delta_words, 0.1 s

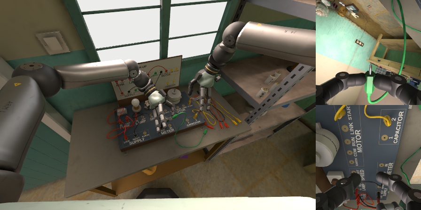R 177 461 446, -34 94 -9, 37 4 -93, 20, tips 0 -19 144, 23 101 131, 0 18 146, -23 100 132. L 68 468 310, 64 45 -63, 53 34 78, 8, tips 0 15 129, 23 -95 136, 0 -10 131, -23 -96 135. Base. Head -1 50. Camera 659, 0 77 64, 100 0 0

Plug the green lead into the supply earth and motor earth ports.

R left 17 up 24 near 44 tipaway 2 ccw 7 tipleft 7 open 1t500499500i500501500m500500500r500502499 L right 0 close 8t500497499i500496497m500506496r500500500 B500500500
